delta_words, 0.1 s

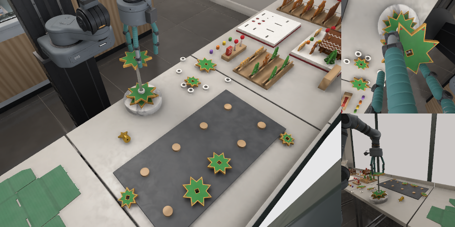R -117 495 683, 0 100 0, -90 0 -43, 88. Base. Camera 725, -3 77 64, 100 3 0

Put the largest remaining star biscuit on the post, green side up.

R down 10 tipaway 0 close 3 B500500500
